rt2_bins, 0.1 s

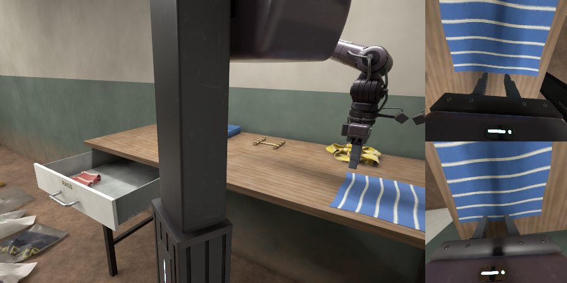R 496 -210 937, -1 0 -100, 91 41 0, 36. L 412 -18 937, 0 0 -100, -91 -41 0, 36. Base. Camera -286 -419 1202, 46 84 -28, 88 -48 0

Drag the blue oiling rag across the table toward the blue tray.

0 130 127 128 128 128 129 171 129 127 128 128 128 128 171 128 128 128
